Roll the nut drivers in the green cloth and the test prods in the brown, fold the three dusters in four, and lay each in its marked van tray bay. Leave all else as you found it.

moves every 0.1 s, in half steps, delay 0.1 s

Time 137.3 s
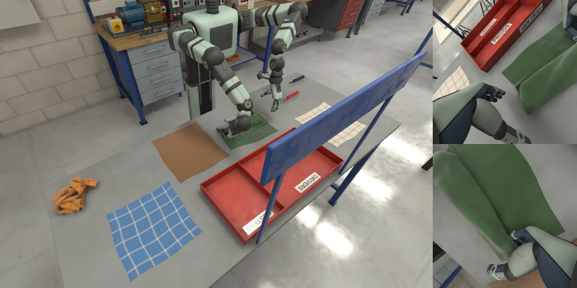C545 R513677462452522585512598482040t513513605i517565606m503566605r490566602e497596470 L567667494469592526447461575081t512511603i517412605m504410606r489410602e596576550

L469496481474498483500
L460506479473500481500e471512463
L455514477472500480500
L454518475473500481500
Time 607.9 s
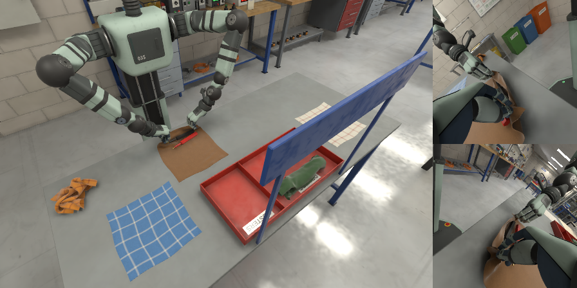C545 R437677438488598516582501557000t512540604i517550605m501542606r489540602e385572402 L472677463489598517580499560000t512459603i517449604m504461603r490458602e520570496

R510500486510500505500 L510498484510500505500
R510500484508500506500 L510502484508500506500
R510502484509500508500 L512502484509500508500
R512502486511500507500 L512502486511500507500
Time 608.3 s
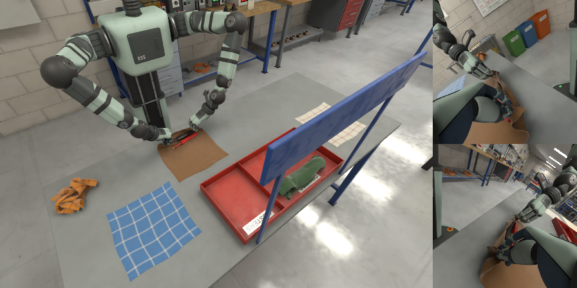C545 R439677434482595524582501557000t512540604i517550605m501542606r489540602e388574402 L475677459483595526580498559000t512459603i517449604m504461603r490458602e519572493

R512502486510500505500 L510502486511500507500
R510502484508500506500 L510504484511500507500
R508504485509500508500 L510504484508500506500
R510504486509502508500 L508506487508500506500
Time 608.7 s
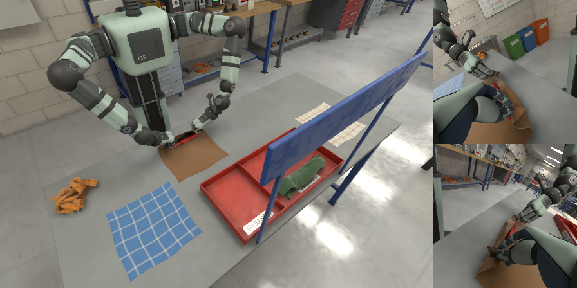C545 R441678431478593530582501557000t512540604i517550605m501542606r489540602e390576402 L477678456479592532581497559000t512459603i517449604m504461603r490458602e519575492

R510506486510502505500 L508506487508500506500
R510506486508500506500 L509506489508498506500
R510508486508500506500 L510506486508500506500
R508506487508500506500 L508508487508500506500
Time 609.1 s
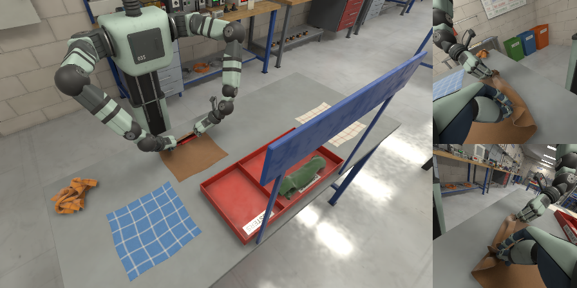C545 R444679427473589538583501556000t512540604i517550605m501542606r489540602e394582403 L479679453474588539580497559000t512459603i517449604m504461603r490458602e518580490

R504504492 L506504492
hold
L499498503
hold
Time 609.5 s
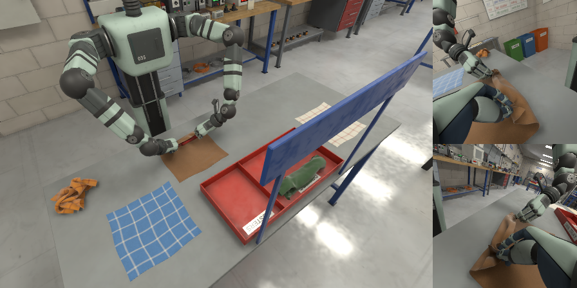C545 R445680426472587540582501557000t512540604i517550605m501542606r489540602e395583403 L480680451473587541580497559000t512459603i517449604m504461603r490458602e517582489

hold
hold
R503500497 L503500495
R506500494502500499500 L504500492501500502500
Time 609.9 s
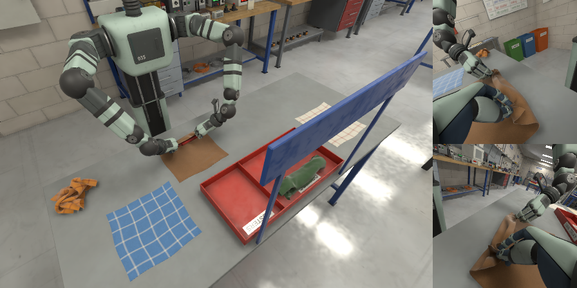C545 R445680426472587539582501557000t512540604i517550605m501542606r489540602e395583403 L480680451473587541580497559000t512459603i517449604m504461603r490458602e517582489

R508500493 L503498491
R508500493502500499500 L505500490
R508498491 L505500490501500502500
R506500494 L505500490
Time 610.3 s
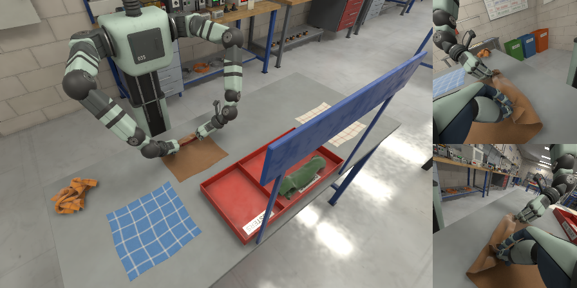C545 R447680424472587541582500557000t512540604i517550605m501542606r489540602e396585404 L482680449472587541580498559000t512459603i517449604m504461603r490458602e517584488

R506502494 L505502490
R504504494 L504504492
R504506492500500500500 L504506494
R504506492 L504506494
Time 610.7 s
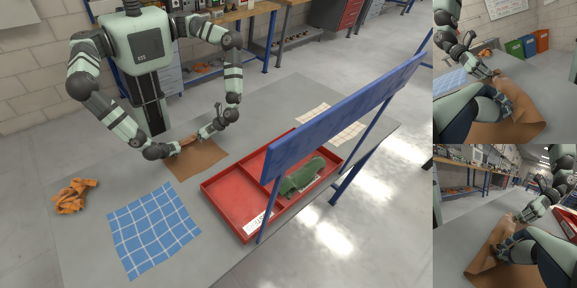C545 R449681422472587541582500557000t512540604i517550605m501542606r489540602e398587404 L483681446471586541580498559000t512459603i517449604m504461603r490458602e516587487

hold
hold
R499498503500500500500
hold
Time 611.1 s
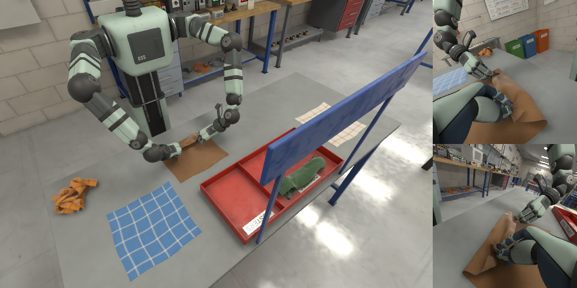C545 R449681421472587541582500557000t512540604i517550605m501542606r489540602e398588404 L483682446471586541580498559000t512459603i517449604m504461603r490458602e515587487

hold
hold
R499500503
R499502503 L499502503500502500500
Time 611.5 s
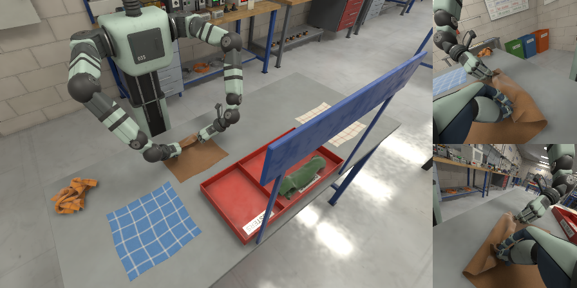C545 R449682421472587541582500557000t512540604i517550605m501542606r489540602e398588404 L483682446471587541580498559000t512459603i517449604m504461603r490458602e515587487

R499504503 L499504503
R499506503501500502500 L499506503
R499504503
hold
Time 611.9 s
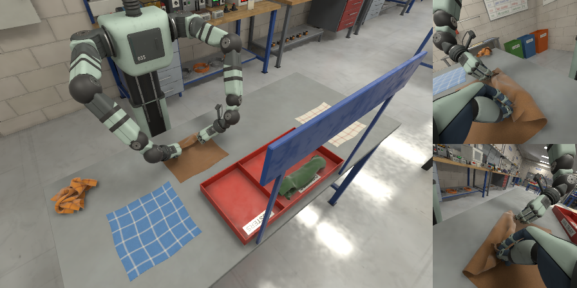C545 R449683421471586542582500557000t512540604i517550605m501542606r489540602e399589405 L483683446472586542581498559000t512459603i517449604m504461603r490458602e515588487

L499500503
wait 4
Rt503522489i500488496m503493496r500502500 Lt503482490i500510496m500501499r500497501
Rt502504497i500498499m502505500r499508501 L499496503t501499498i500502499m500493501r500492501
Rt501486500i501507500m501514500r499521502 Lt500516501i500493500m500483502r500483501
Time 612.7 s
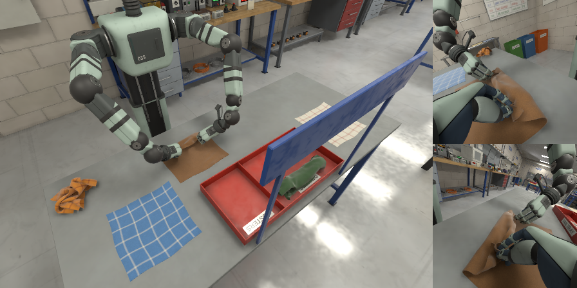C545 R449683421471586542582500557000t513540604i517550605m502543606r489541602e399589405 L483683446472586542581498559000t513459603i518448604m504461603r490456602e515589487

Rt500480501i500510501m501519501r500517501 Lt500520502i499491501m500478503r500487500
Rt499475500i500511501m501515499r500510499 Lt499524502i500490501m500484501r500492499
R499498503t499486500i500506500m501507499r501505499 Lt500513501i500495501r500495499
Rt500494500i500502500m500501499r501504499 Li500499500
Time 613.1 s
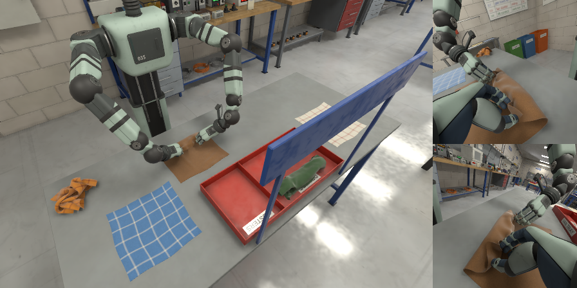C545 R449683421471586541582500557028t513520605i517560606m504561606r489558603e399589405 L484683446472586542581498559027t513479605i518439605m504440605r489442602e515588487

Lt500501500
Rt500501500r500502500
hold
hold
R499488498494500494500 L500488500492500496500
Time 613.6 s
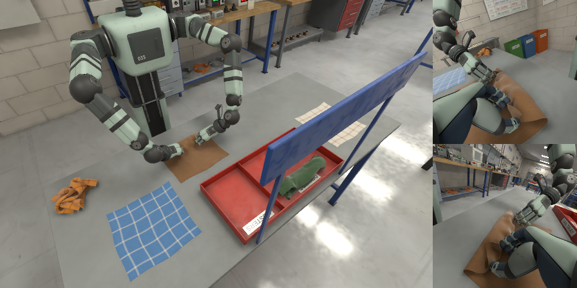C545 R449683421471586542582500557031t513518604i517561606m503561605r490562602e399589405 L484683446472586542581498559030t513482605i518439605m504439605r489439602e515588487

R501478496486500490500 L501478497487498492500
R499474496484500488500r500499500 L503474497484498488500
R499474496484500490500 L503474497484500488500
R503476491484500488500 L508476493484500488500
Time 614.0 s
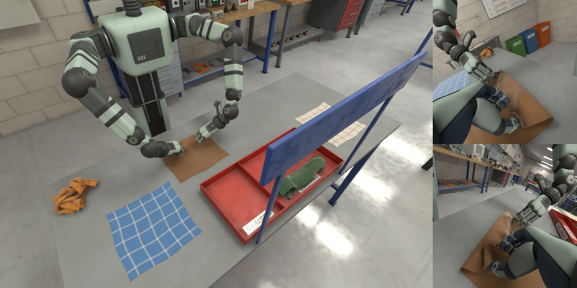C545 R449678420478592532582500557030t513518604i517561606m503561605r490561602e396581404 L484678444478592531580499559030t513482605i518439605m504439605r489439602e516580488

R506480487484498488500 L511480490484500490500
R506480487484500490500 L511480488484500490500
R508478487484500488500 L511478488484500488500
R506480487484500488500e485482499 L510480491484500488500
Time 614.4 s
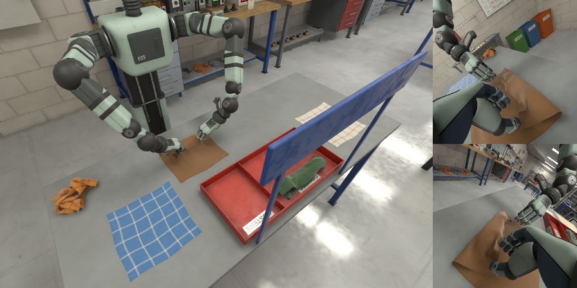C545 R451674417485596522582500557030t513518604i517561606m503561605r490561602e394576403 L487674441485597521580499560030t513482605i518439605m504439605r489439602e517575490

R505480488484500488500 L510480491484500488500
R506478487484500488500 L511480490484500488500
R506482487484500490500 L511480490486500490500e506486511
R504488494 L506488494492500494500e505494509
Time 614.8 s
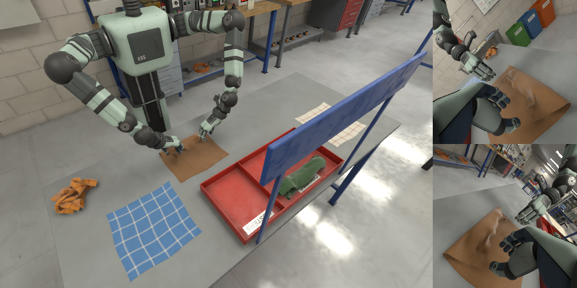C545 R453670413494599510582500557030t513518604i517561606m503561605r490561602e391571403 L490670439493599510580500560030t513482605i518439605m504439605r489439602e517569491

R500496500497500499500
hold
hold
R515504482497498497500 L512506484497498497500
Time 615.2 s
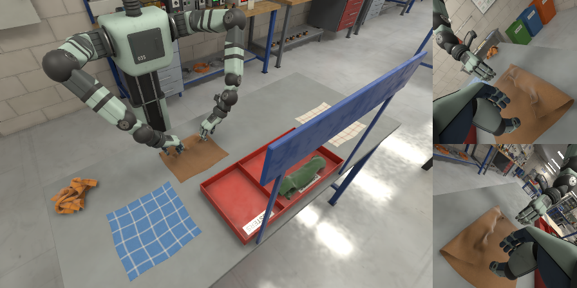C545 R453670412495600507582500557030t513518604i517561606m503561605r490561602e390569403 L491669438495600507580500560030t513482605i518439605m504439605r489439602e518568493

R534510462494498496500 L527512466494498496500
R541514453494496496500 L535514459494498496500
R541516453494496496500 L536516457494498496500
R538514454494498496500 L535514459492500496500
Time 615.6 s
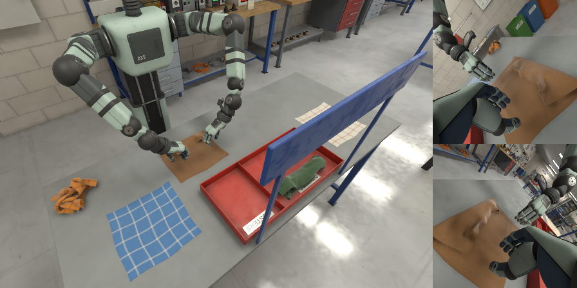C545 R462673402498600503581500559030t513518604i517561606m503561605r490561602e397575404 L498673429498600503579499561030t513482605i518439605m504439605r489439602e517574489

R534514457494498496500 L532514462492500494500
R526518470 L524518471
R517522482497500499500 L515522482
R512524486 L511524488
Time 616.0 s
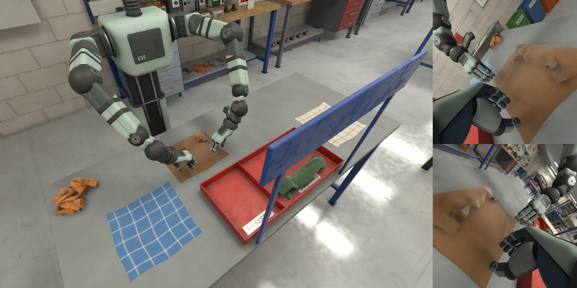C545 R468676395500600501580499560030t513518604i517561606m503561605r490561602e401582405 L503676422501600500579499561030t513482605i518439605m504439605r489439602e515579487

R511524488 L509524489
R506522494 L506522494
R500518500 L502518499
R497514503 L499516503
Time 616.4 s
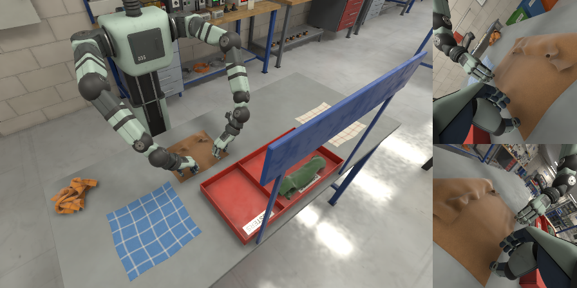C545 R470682393500600501580500560030t513518604i517561606m503561605r490561602e404589407 L506682420500600500579499561030t513482605i518439605m504439605r489439602e514586485

R497514503 L497514503
L497510503
R499502503
hold
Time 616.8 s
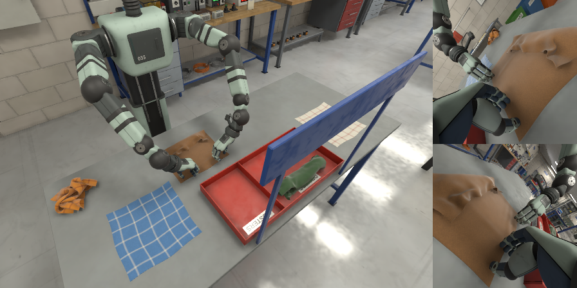C545 R470684393500600500580500560030t513518604i517561606m503561605r490561602e405592407 L505685420501600500579499561030t513482605i518439605m504439605r489439602e513589485

L499498503
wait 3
R499496503 L499496504
hold
L499498503
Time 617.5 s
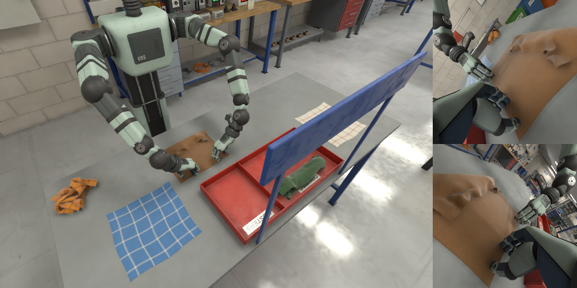C545 R470684393500600500580500560030t513518604i517561606m503561605r490561602e405591407 L506684420501600500579499561030t513482605i518439605m504439605r489439602e513589485

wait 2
R497500503
R497502503 L499502503
R499504503 L499506503
R499506503 L499506503
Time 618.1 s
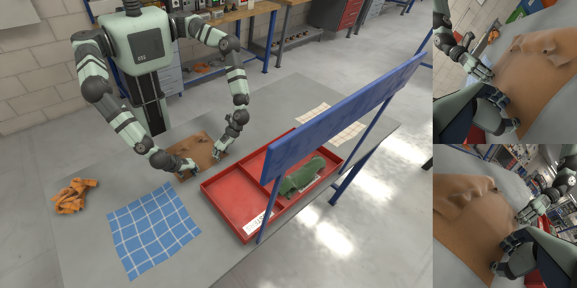C545 R470685393500600500580500560030t513518604i517561606m503561605r490561602e405592408 L506685420501600500579499561030t513482605i518439605m504439605r489439602e513590485

R499506503 L499506503
R496506501 L497506503
R496508501
L499506503
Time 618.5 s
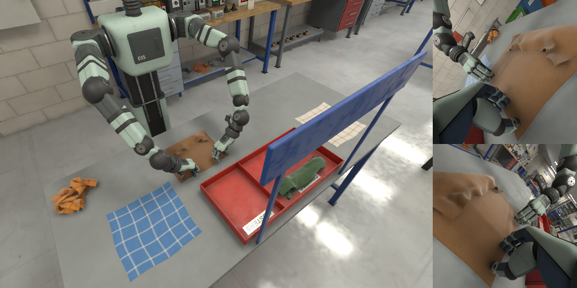C545 R470685393501600500580499560030t513518604i517561606m503560605r490561602e405593408 L505686420501600500579499561031t512483604i518439605m504440605r489439602e513591485

Lt501499500
L499508503
Ri501500499 Lm500500501
hold
R498506501 Li500500501
Lt501498500
Ri499500500 Lm499499501
R496506501i499500501
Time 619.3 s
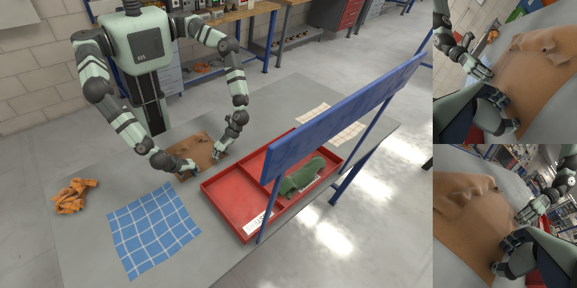C545 R470685393501600500580499560030t513518604i518561605m503560605r490561602e406593408 L505685420501600499579500561029t513482604i517440606m503440605r489439602e513591485

Rt500501500m500499500r500498500 Lt500498500i500502500m500501500r500501500
Rt500505500i500497500m500496500r500495500 Lt500495500i500506500m500505500r500505500
Ri500495500r500494500 L501506504
Rm500496500r500494500 Lt500495500i500507500m500505500r500505500
Rt500504500i500496500m500495500r500494500 Lt500495500i500508499m500506500r500505500
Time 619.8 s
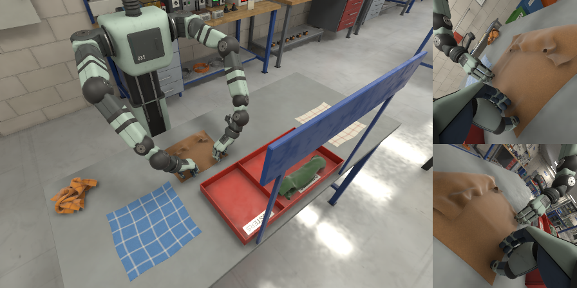C545 R470685393501600500580499560024t513521604i517557605m503558605r490555602e406593408 L505685420500600499580500561021t513478604i518444606m503444606r489444602e513591485

Rt500504500i500495500r500494500 L502508506502498499500t500496500i500507499m500506500r500505500
Rt500504500i500494500m500495500r500494500 Lt500496500i500503499m500506500r500505500
Rt500504500i500494500m500499500r500494500 Lt500496500m500506499r500505500
Rt500504500i500493500r500494500 Lt500495500m500506499r500505500
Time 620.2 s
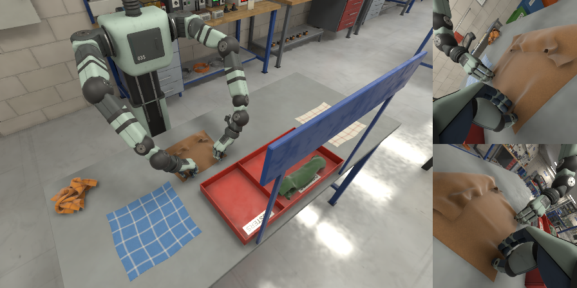C545 R470685393501600500580499560018t513525604i518554606m503556606r490549603e406593408 L505685420500600499579500561014t513474605i518446606m503449606r489449602e513591485

R494508500t500504500i500493500m500501500r500494500 L504506507t500495500m500501500r500505500
Rt500504500r500494499 Lt500495500r500505500
Rt500504500i500498499r500494499 L502508506t500495500r500505500
Rt500505500 Lt500495500r500505500
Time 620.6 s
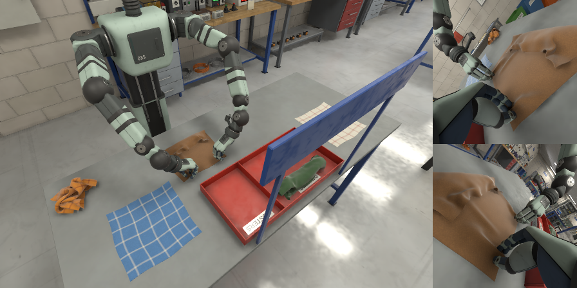C545 R471685393501600501580499560012t513529604i518551607m503557606r490541602e406593408 L505685420500600499579500561008t513469605i518447605m503449606r489455602e513591485

Rt500505500 Lt500495500r500505500
R494508500t500505500 Lt500495500r500505500
Rt500505500 L501506504t500494500r500503500
Rt500505500 Lt500494498i500503499m500502499r500494500
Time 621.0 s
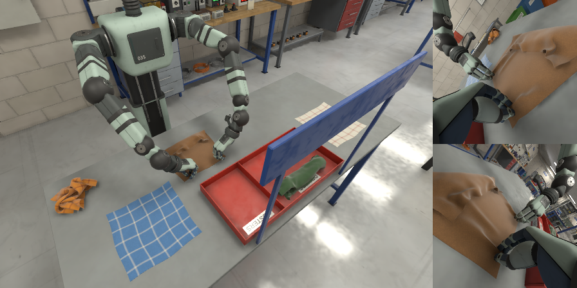C545 R470685393501600501580499560007t513534605i518552606m503557605r490538602e406593408 L505685420500600499579500561003t512463605i518447605m503449606r489461602e513591485

Rt500505500 Lt502485493i500509497m501506498r500494500
R494506500t500505498i500494498m500498499r500509500 Lt503475487i499516494m501510496r500496500
Rt501514493i499488496m500495498r500508500 L501506504t503473486i499517494m501511496
R494508500t503524488i499481493m500490497r500505500
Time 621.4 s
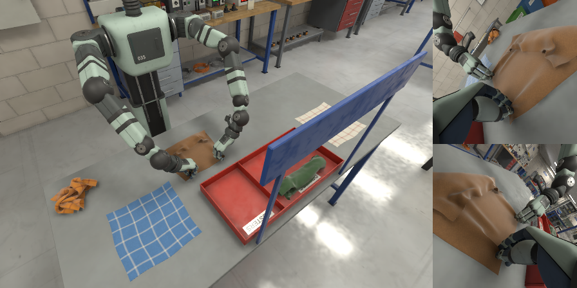C545 R470685393501600501580499560001t513540604i518551606m503555605r489544602e405593408 L505686420500600500579500561000t513460604i518449605m504451605r489456602e513591485

Rt503527486i499480492m500491497 L502506506
hold
hold
L501508504
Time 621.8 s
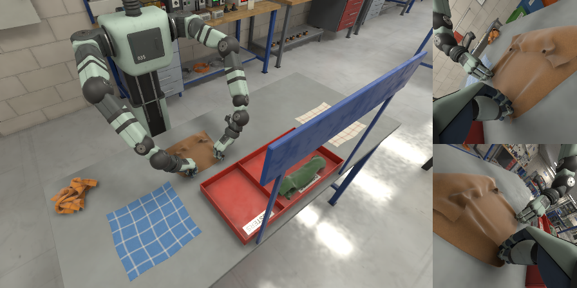C545 R470685394501600501580499560000t512541604i515551606m503552604r489545602e405593408 L505686420500600499579500561000t513460604i518449605m504451605r489457602e513591485

R495506497
hold
hold
hold
R495508497
hold
hold
hold
R496506499
hold
hold
R495508497 L502506506
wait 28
R494500502498500501500 L497498505
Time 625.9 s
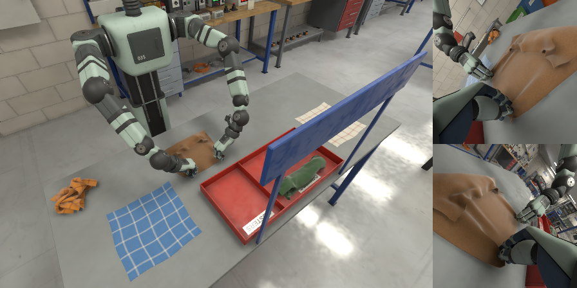C545 R470685393501600501580499560000t511541604i515551606m503552604r489545602e405593408 L505686420500600499579500561000t513460604i518449605m504451605r489457602e513591485

R495492504496500501500 L496492506499498498500
R496486506496500499500 L494484506499496496500
R497482509496498499500 L492480507499496498500
R497478509496498499500 L492478507497496499500
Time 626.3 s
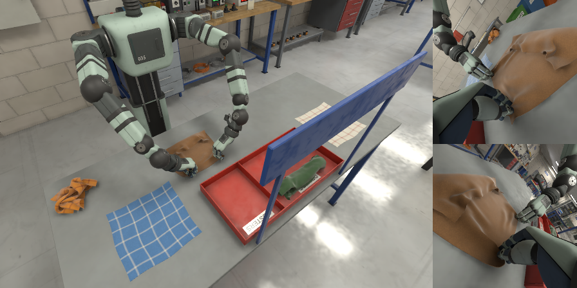C545 R470684394501600499580500560000t511541604i515551606m503552604r489545602e405590407 L505684420502600499578499562000t513460604i518449605m504452605r489457602e514588485

R497478509497498499500 L492478507
R492474513497500499500 L489472512497498499500
R489468518497500499500 L487468517497500499500
R485464519497500497500 L485464519497500497500
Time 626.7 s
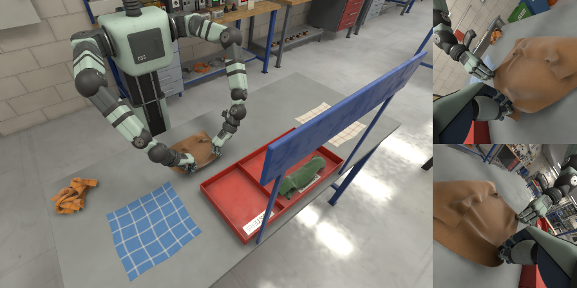C545 R469679396502600496579501561000t511541604i515551606m503552604r489545602e402581406 L503678422503600497577500564000t513460604i518449605m504452605r489457602e515579487

R486464521 L485464519
R485466519 L486464521499500498500
R485466519497500499500 L484466522497500499500
R483468525 L481470525497500499500
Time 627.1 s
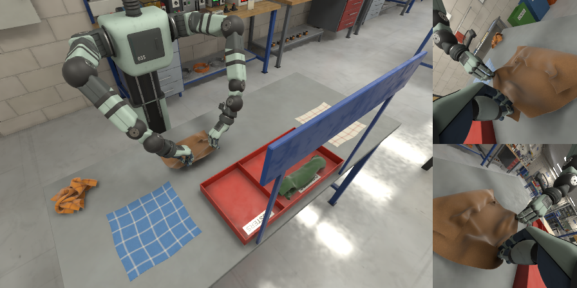C545 R466672399503600495579500561000t511541604i515551606m503552604r489545602e399575405 L500672426504600496577499564000t513460604i518449605m504452605r489457602e516572489

R478472528497500499500 L478474528497500499500
R476474531 L474474531
R474474531497498497500 L474474531497500497500
R474476530 L474474531
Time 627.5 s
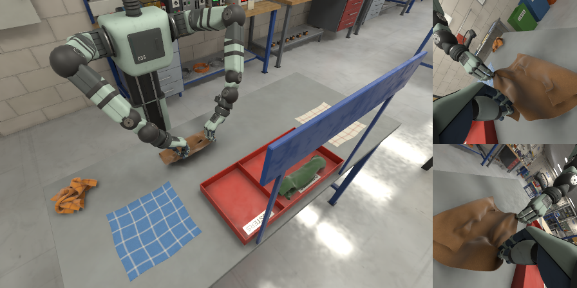C545 R462666405504600493580501561000t511541604i515551606m503552604r489545602e395566405 L495666431505600494577500564000t513460604i518449605m504452605r489457602e517564493

R476476531499500498500e475480500 L474476531
R475482533499500498500 L471482535499500498500
R470488537 L468488538e506484517
R468492538497500499500 L469490540e506488517
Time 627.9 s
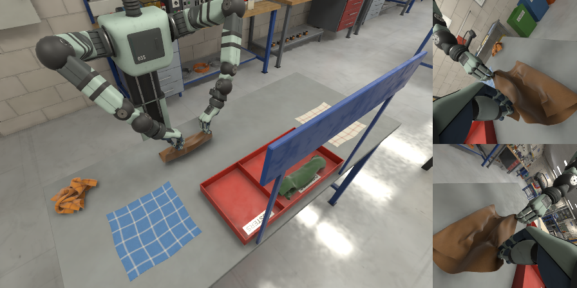C545 R456661412507599492579500561000t511541604i515551606m503552604r489545602e388559406 L489661439507599493577499564000t513460604i518449605m504452605r489457602e517556498

R471492539 L467490540498502501500
R469492540 L467492542497502499500
R468492538 L469492540
R468498538 L469498540
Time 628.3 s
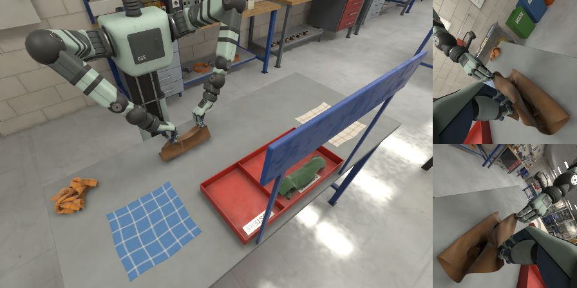C545 R450659420507599491579500561000t511541604i515551606m503552604r489545602e384557406 L483659446508599491577499564000t513460604i518449605m504452605r489457602e517554500

R469504540 L469504540
R469508540 L469508540
R469508540 L469510541
R469508540 L469508541
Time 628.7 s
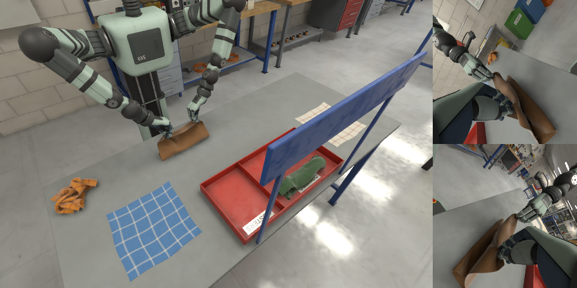C545 R442660429507599491579500561000t511541604i515551606m503552604r489545602e380556406 L475660456508599491577499563000t513460604i518449605m504452605r489457602e518553501

R469510540 L469508540
R473512534 L473512534
R479516526 L478516528
R482516523 L480516523
